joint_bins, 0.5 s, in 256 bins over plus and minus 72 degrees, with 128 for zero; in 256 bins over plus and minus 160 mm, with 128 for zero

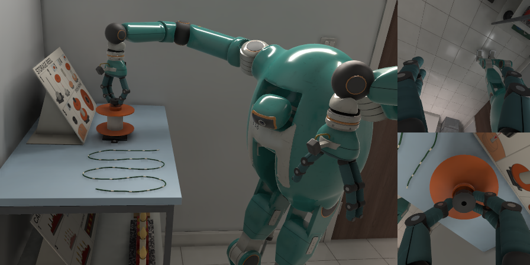R joints 74 87 -63 86 98 -90 81, 457 -467 146, 0 0 -100, 44 -90 0, 28, tips 0 -24 145, 12 22 146, -12 20 146. L joints 62 104 -44 127 -72 89 -47, 314 364 186, 0 0 -100, 0 -100 0, 126, tips 0 75 145, 12 -74 147, -12 -74 147. Torso joints 487. Base. Camera 897 756 554, -52 -77 -37, -85 52 9

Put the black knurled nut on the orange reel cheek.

128 128 128 129 128 128 228 26 128 123 131 128 132 130 128 132 130 128 128 128 128 128 128 128 255 128 128 128 128 128 128 128 128 128 128 128 128 128
